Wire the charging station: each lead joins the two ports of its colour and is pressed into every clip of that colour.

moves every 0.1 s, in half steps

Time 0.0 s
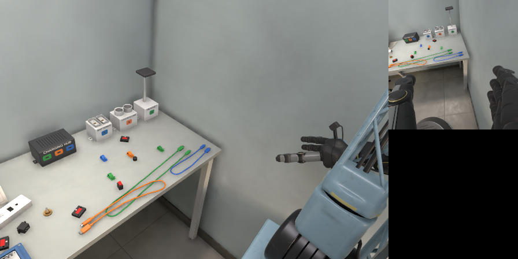C536 R606646434438553558574518564152t500408676i530590678m500590678r470590678e606510356

hold
Ri500503499r500503499
Ri500513494r500513494
Ri500520490r500520490
Ri500528483r500528483
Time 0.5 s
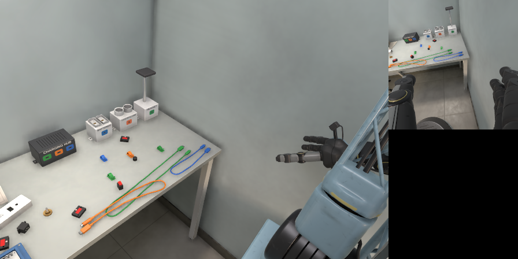C536 R606646434438553558574518564152t500408676i530606671m500590678r470606671e606510356

Ri500522485r500522485
Ri500512491r500512491
Ri500506495r500506495
Ri500503497r500503497
hold
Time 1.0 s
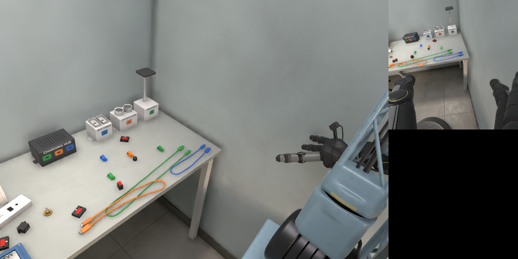C536 R606646434438553558574518564152t500407676i530623659m500590678r470623659e606510356

Ri500502498r500502498 B505500500
Ri500504496r500504496 B517500500
B532500500
B546500500
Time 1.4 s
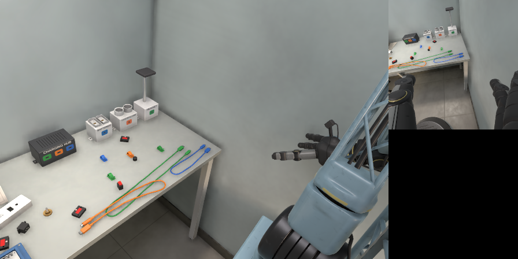C536 R601646438438552558574518564152t500407676i530622660m500590678r470622660e601510360

B555500499
B558500499
B554500499
B545500500
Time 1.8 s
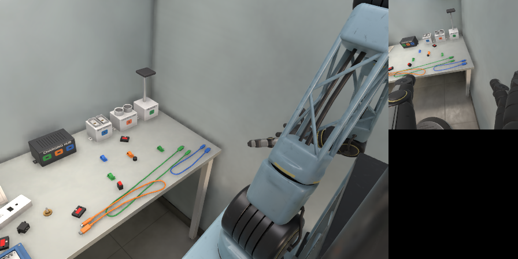C536 R583646452438553558575518564152t500407676i530622660m500590678r470622660e583510373

B531500500
B515500500
hold
hold
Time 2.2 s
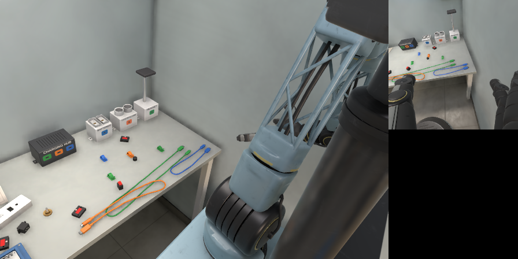C536 R577646456438553558575518564152t500407676i530622660m500590678r470622660e576510378

hold
hold
R498502502497500494500t500503500i500503497m500497500r500503497
R497504505496502488500t500506500m500494500e471492495
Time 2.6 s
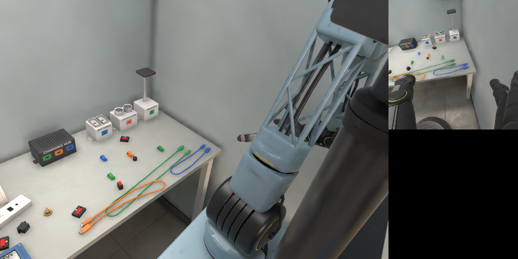C536 R577646456438554558575517564152t500408676i530622660m500589678r470622660e575509378

R489508510499502484500t500509500m500491500
R486514512505504481500t500510500m500490500
R487518516507504481500t500510499m500490499
R485520517507502479500t500509499m500490499
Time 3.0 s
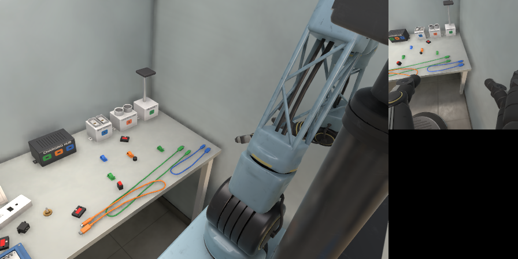C536 R575649459447560560578506563134t500420676i530621660m500577678r470621660e570508377

R483522519507502479500t500507500m500490500
R481522519509500478500t500506500m500489500
R481522521509498478500t500506500m500489500
R482522523507498479500t500507500m500488500
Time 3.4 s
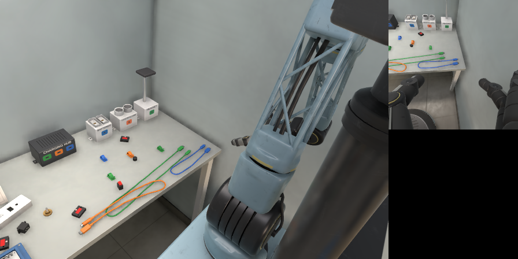C536 R571654463456564563577491563113t500428676i530621660m500564678r470621660e567508378

R482524523507498479500t500508500m500489500
R480524524506496477500t500508499m500489500
R480526524506496477500t500509499m500489498
R480526524506494477500t500509500m500488493
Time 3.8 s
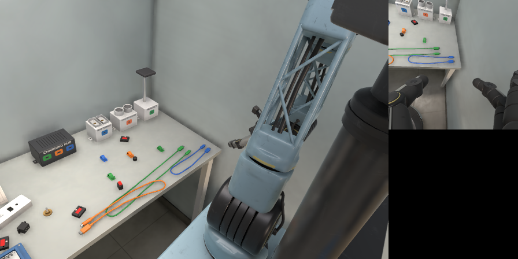C536 R567659469465567565573476564090t500437676i530621660m500550678r470621660e566508381

R480526524504492477500t500509500m500488488
R480526526504492477500t500510500m500489485
R478526528504492477500t500510500m500490489
R478528528504490477500t500509497m500491494
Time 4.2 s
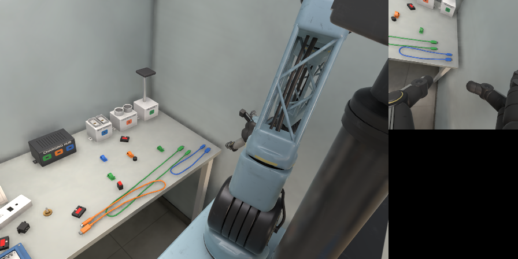C536 R563665474472570565564463567064t500447676i530621660m500534662r470621660e564510387

R478530528502488475500t500510492m500490498
R478530528500488476500t500511487m500490499
R476530528500488476500t500511485m500495500
R477530530500486478500t500510489m500495500
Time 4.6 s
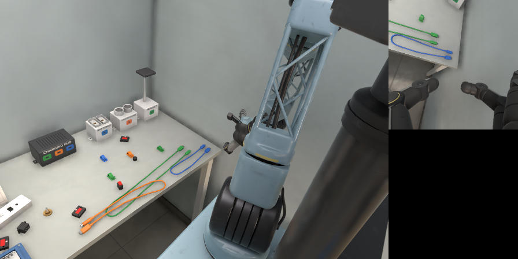C536 R559671480479574564551453572040t500461664i530621660m500524660r470621660e561512396

R477530530498484478500t500509494m500496500
R479530530496484476500t500507498
R477530530494484477500t500506500
R475530533492484477500t500505501
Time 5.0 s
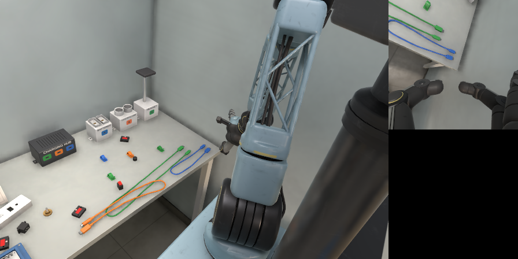C536 R554678486484579559533448578027t500470657i530621660m500520660r470621660e555516404

R477530532492484477500t500506500
R477530532490482477500t500505500
R477530530488482480500t500505500
R479530530487482480500t500500499i500503497m500497499r500503497
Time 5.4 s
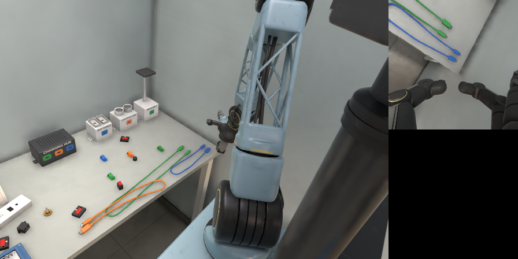C536 R549685493489585552515450585021t500476658i530621660m500520660r470621660e548519412

R479528530487482480500t500502499i500501499m500494498r500501499
R479528532485482480500t500502500i500504496m500500501r500504496
R479528530483482481500t500502500i500504497m500499500r500504497
R481528530483482481500i500505496m500503501r500505496
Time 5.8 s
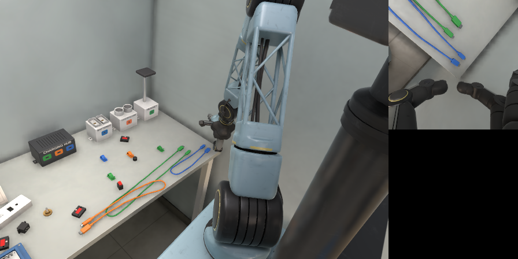C536 R545691499496591541497459591017t500478658i530621661m500517660r470621661e547524420

R479528530483482485500i500505496r500505496e537530538
R479526530484482488500i500502498r500502498
R482526527487482492500
R482524525489484496500
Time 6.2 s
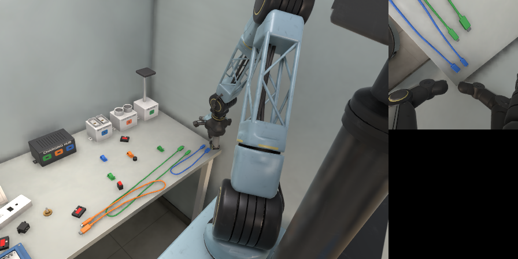C536 R541697505500596529481471594018t500478657i530624657m500519660r470624657e556531428

R480524526489484498500
R482526527489484498500e559546539
R482526527488484498500e559550539
R482524525487484496500e557552537
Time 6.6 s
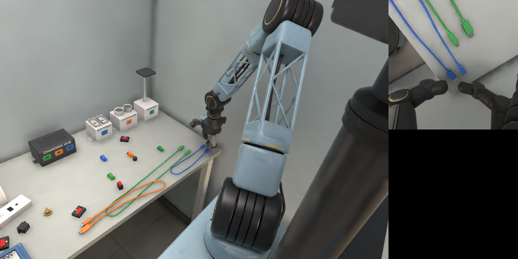C536 R537702510499598521470480593018t500478657i530625657m500519660r470625657e567540435

R482522523488484498500e557556535
R484524523488486498500e557562535
R486522523486486498500e553564536
R486520523486486498500e540562536
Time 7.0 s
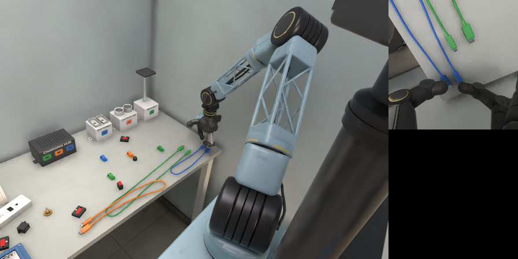C536 R534707515500599511460490591018t500478657i530625657m500519660r470625657e578552443

R485518521486488498500e528558534
R487518518486488498500e521556531
R490514514490492500500e520546521
R495508509494494501500e518532513
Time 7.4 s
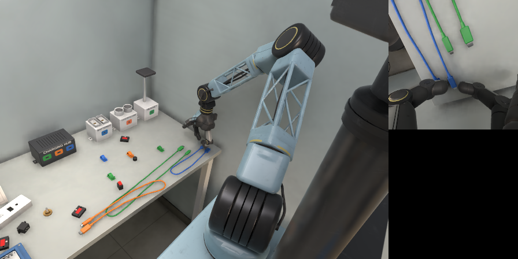C536 R531710519500600501452499588018t500478657i530625657m500519660r470625657e583564449

R498504502498498500500e511518506
hold
hold
hold
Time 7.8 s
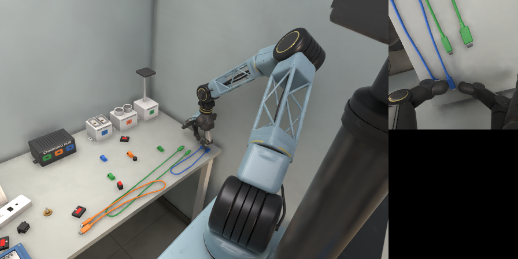C536 R531711519500600500451500587018t500478657i530625657m500519660r470625657e585566450

R499502492
R495506485500502500500
R495512481500504500500
R497518480500504500500
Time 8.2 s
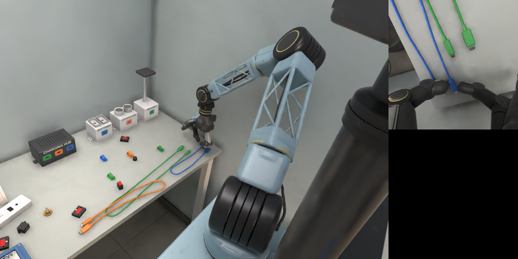C536 R531712516500600500453500588018t500478657i530625657m500519660r470625657e584565449

R498522486
R499522494
R500520500
R500518502
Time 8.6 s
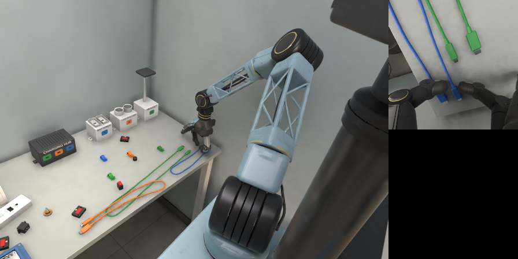C536 R530717515500600500453500589018t500478657i530625657m500519660r470625657e584567451

R500512500
R500508500
hold
R500500500
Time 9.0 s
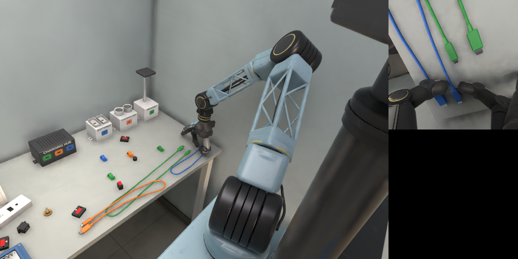C536 R530719515500600500453500589018t500478657i530625657m500519660r470625657e584569452

Rt500502500m500498500
Rt500505500m500495500
hold
Rt500504500m500495500
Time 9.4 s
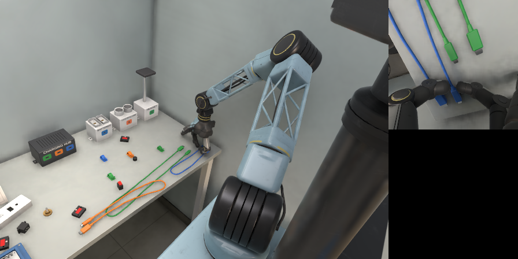C536 R530719515500600500453500589010t500482657i530625657m500515660r470625657e584568452

Rt500503500m500495500
Rt500503500m500495500
Rt500504500m500495500
Rt500504500m500495500
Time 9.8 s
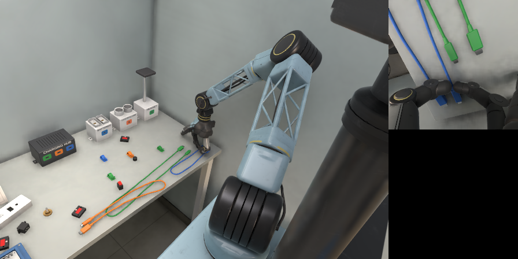C536 R530719515500600500453500589001t500485658i530625657m500510660r470625657e584568452

Rt500504500m500495500
Rt500504500m500501500
Rt500502498i500498502m500495497r500498502
Ri500495504r500495504
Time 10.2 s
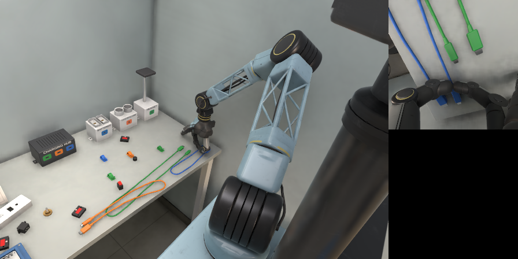C536 R530719515500600500453500589000t500487658i530624658m500509660r470624658e584568451

Rt500503498m500493497
R500498500
R500494500i500496503m500495498r500496503
R500484500i500496503m500494497r500496503
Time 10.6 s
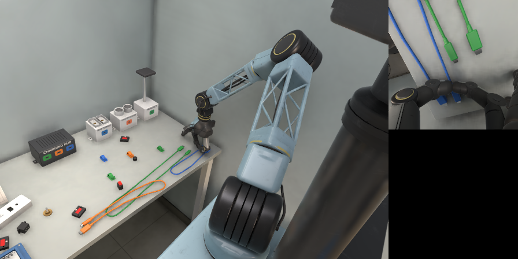C536 R530718515500600500453500589000t500487657i530618662m500507660r470618662e584568451

R500474498t500504498i500495504m500493496r500495504
R500464500i500496503m500493496r500496503
R500460500t500505498i500496503m500492496r500496503
R500464500t500505497i500497502m500491495r500497502
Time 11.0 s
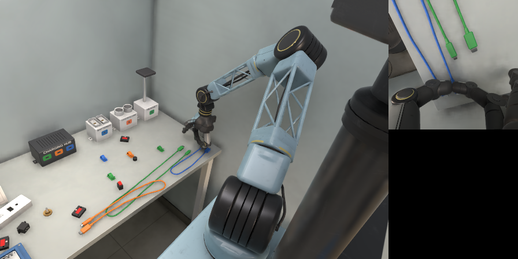C536 R530711515500600500453500588000t500488657i530613666m500506660r470613666e585564449

R500476498t500506497i500497502r500497502e494482491
R500488500i500497502m500490494r500497502e493488495
Rt500503498i500492505m500495497r500492505e496496499
Rt500500499i500492505m500498499r500492505
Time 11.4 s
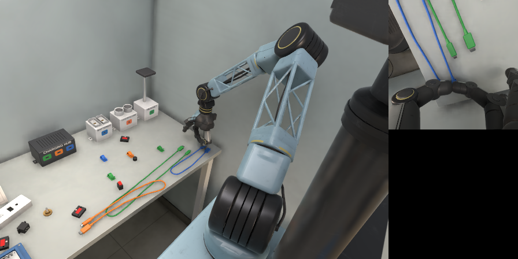C536 R530708515500600500453500589000t500488657i530608669m500506660r470608669e584562447

Ri500495503m500499499r500495503
Ri500499500r500499500
Rt500498500i500506496m500503500r500506496
Rt500493500i500513491m500509500r500513491
Rt500491500i500518488m500513500r500518488
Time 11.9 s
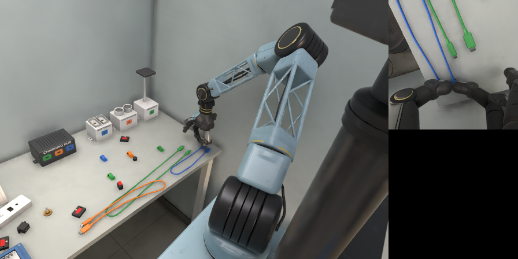C536 R530708515500600500453500589002t500485657i530610668m500510660r470610668e584562447

Ri500515489r500515489
Rt500495501
hold
Rt500499500
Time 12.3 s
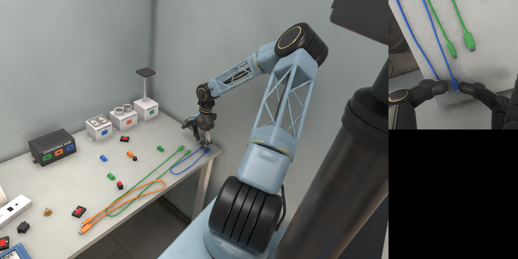C536 R530708515500600500453500589019t500478657i530625657m500520660r470625657e584562447

Rt500501500m500499500
Rt500501500m500499500
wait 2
R500506500500502500500
R502516500500504500500
R502528502500506500500
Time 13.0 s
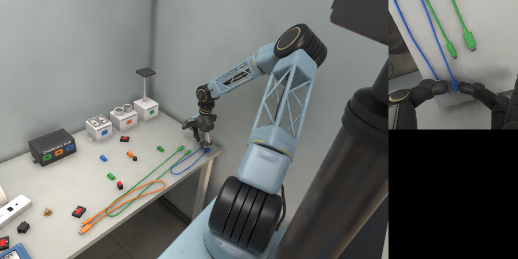C536 R531711515500600500455500589018t500478658i530625657m500519660r470625657e584563448

R502536502500508500500
R502534502
R502528502
R502522502
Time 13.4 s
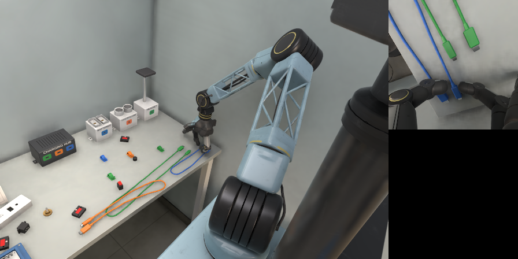C536 R531717515500600500458500591018t500478658i530625657m500519660r470625657e583567451

R500516500
R498510500
R498506498
hold
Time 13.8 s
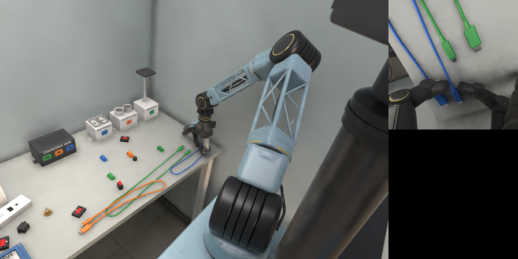C536 R531719515500600500458500591018t500478658i530625657m500519660r470625657e583569452

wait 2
Rt500503500m500497500
Rt500505500m500495500
hold
Rt500504500m500495500
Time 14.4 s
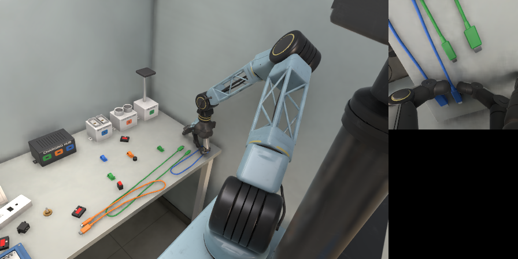C536 R531719515500600500458500591010t500482658i530625657m500515660r470625657e583569452

Rt500503500m500495500
Rt500503500m500495500
Rt500504500m500495500
Rt500504500m500495500
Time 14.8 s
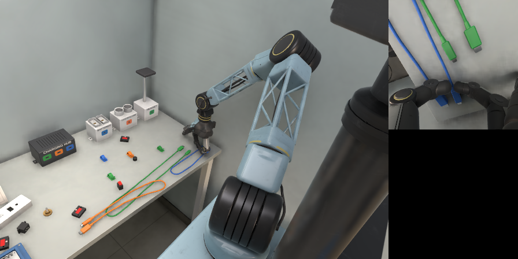C536 R531719515500600500458500591002t500485658i530625657m500510660r470625657e583569452

Rt500504500m500501500
Rt500505500
R500498500
R500496500t500505500
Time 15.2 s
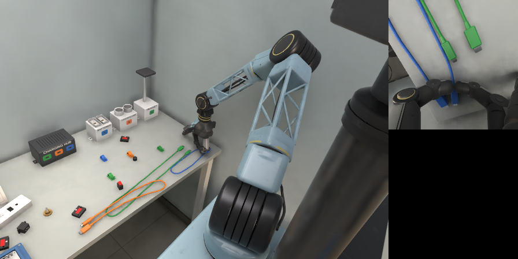C536 R531719515500600500458500591000t500489658i530625657m500512661r470625657e583569452

R500490500t500505499
R500480500t500505499
R500468500t500502498i500499501m500493497r500499501
R500458500500502500500t500507494i500496503m500484491r500496503
